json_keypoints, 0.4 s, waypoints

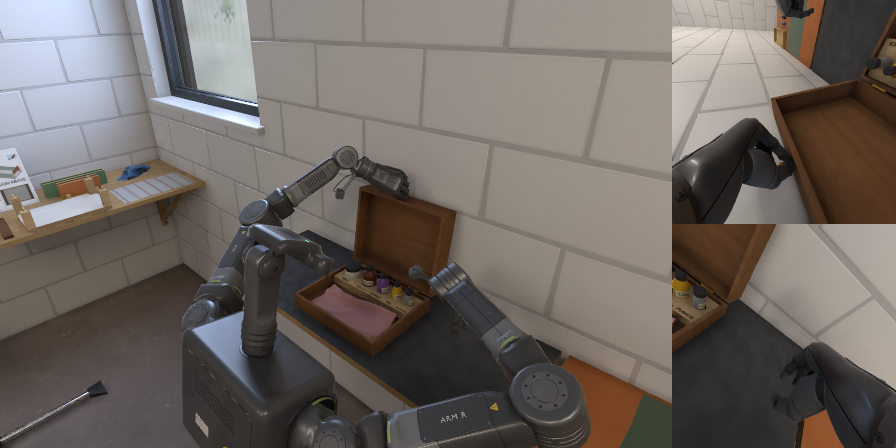R 524 -170 153, 0 0 -100, 100 2 0, 13, tips 15 27 125, 15 66 126, 6 43 74, -10 40 66, -22 39 59. L 737 194 331, 77 1 -64, -2 100 -1, 0, tips 15 -39 124, 17 -51 125, 6 -43 68, -10 -41 61, -22 -40 55. Base. Camera -236 -556 861, 60 65 -46, 72 -69 -3
{"right": {"points": [523.7, -170.0, 272.8, 507.6, -170.2, 152.8, 540.3, -169.6, 152.8], "thumb": [15.3, 27.2, 124.6], "index": [15.1, 66.4, 125.7], "middle": [6.3, 43.4, 73.9], "ring": [-9.8, 40.2, 65.9], "little": [-21.7, 39.5, 59.2]}, "left": {"points": [644.9, 192.9, 407.6, 737.1, 203.9, 330.9, 737.4, 183.9, 331.0], "thumb": [14.9, -39.1, 124.1], "index": [17.1, -50.6, 125.3], "middle": [6.4, -43.4, 68.2], "ring": [-9.6, -41.0, 61.2], "little": [-21.7, -40.2, 55.2]}, "base": [0.0, 0.0, 0.000]}

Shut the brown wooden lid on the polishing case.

{"right": {"points": [523.8, -169.8, 272.6, 507.7, -170.0, 152.6, 540.2, -169.5, 152.7], "thumb": [15.4, 26.9, 124.6], "index": [14.9, 66.5, 125.7], "middle": [6.3, 43.5, 73.8], "ring": [-9.8, 40.2, 66.0], "little": [-21.5, 39.5, 59.3]}, "left": {"points": [574.8, 192.9, 409.8, 663.8, 202.4, 329.2, 663.8, 182.4, 329.2], "thumb": [15.7, -42.7, 123.1], "index": [17.3, -47.6, 124.4], "middle": [6.4, -43.4, 68.8], "ring": [-9.7, -41.2, 61.7], "little": [-21.5, -40.2, 55.2]}}
